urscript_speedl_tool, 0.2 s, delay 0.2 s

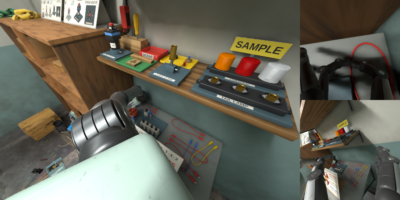R 418 237 -105, 3 7 100, 94 34 -5, 126, tips 0 -75 145, 23 74 147, 0 74 147, -23 74 147. L -156 788 772, -37 86 34, 75 7 65, 0, tips 0 10 129, 23 -102 130, 0 -5 131, -23 -102 129. Base. Head 61 43. Camera 792, 0 68 73, 100 0 0

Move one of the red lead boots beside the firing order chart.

speedl(in_tool([0.000, -0.001, 0.003, 0.00, 0.00, 0.00]), a=5) # right
rq_move(0) # right
set_thumb([0.000, 0.000, 0.000]) # right
set_index([0.000, 0.000, 0.000]) # right
set_middle([0.000, 0.000, 0.000]) # right
set_ring([0.000, 0.000, 0.000]) # right
speedl(in_tool([0.015, -0.001, -0.022, 0.00, 0.00, 0.00]), a=5) # left
rq_move(255) # left
set_thumb([0.000, 0.000, 0.000]) # left
set_index([0.000, 0.020, 0.017]) # left
set_middle([0.000, 0.000, 0.000]) # left
set_ring([0.000, 0.005, 0.003]) # left
set_base([0.000, 0.000, 0.00])
set_head([0.00, 0.00])
